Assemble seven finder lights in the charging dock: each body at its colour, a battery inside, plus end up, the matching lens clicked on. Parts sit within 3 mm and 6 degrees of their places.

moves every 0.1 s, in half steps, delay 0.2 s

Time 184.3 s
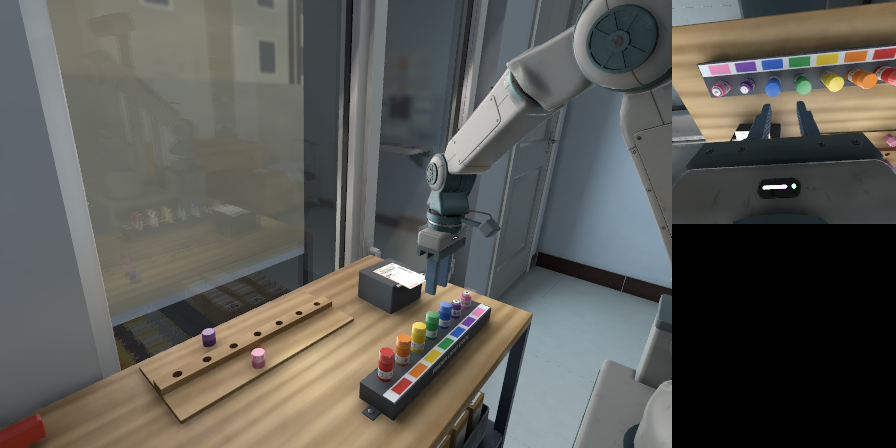C519 R551588416500600501432501427036e574481344

R387500493506500507500
R385500492506500507500
R385500492507500510500
R385500492508500510500
R386500494508500510500
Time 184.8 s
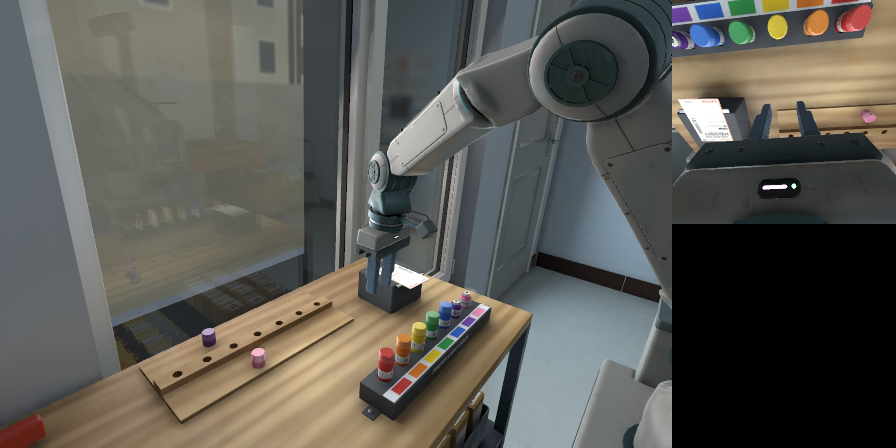C519 R518588413494600507432501427036e561488341

R386500494509500509500
R384500494509500509500
R384500494508500510500
R386500494508500510500
R386500494507500510500
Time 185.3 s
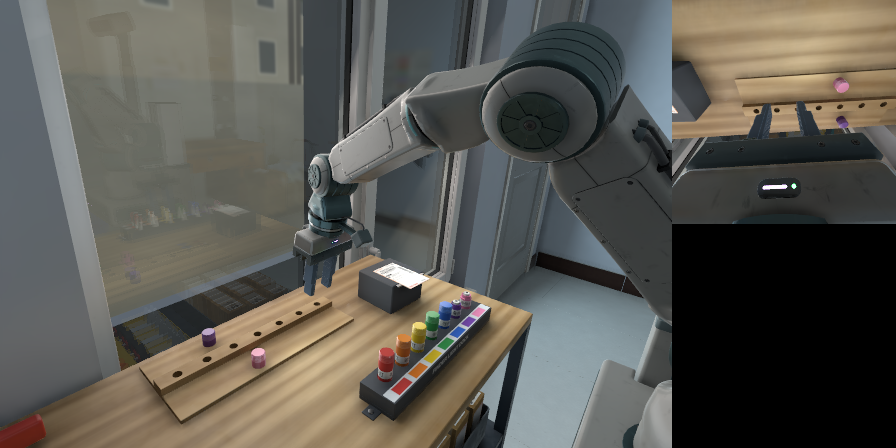C519 R491588411487598513432501427036e550498339

R387498493507498508500
R386500494507498508500e454564505
R387504493506500507500
R387512493504500506500
R397526495
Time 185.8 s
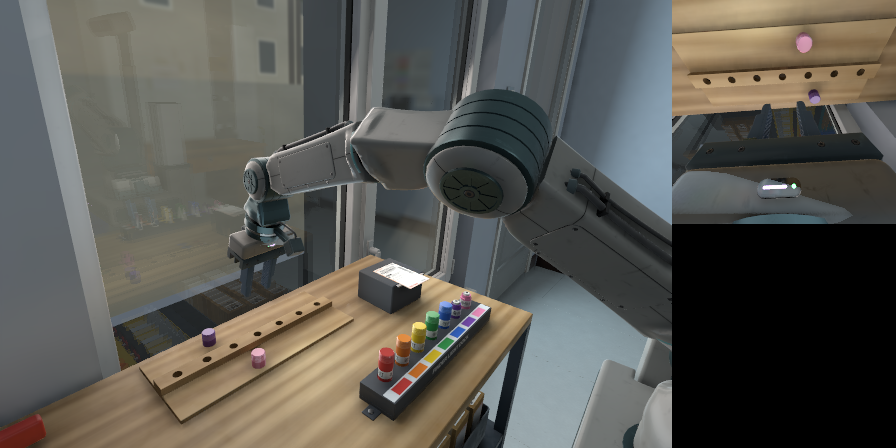C519 R462588409481596519432501427036e538514340

R411544497503500503500
R446564498
R478572501
R495558502
R499540502
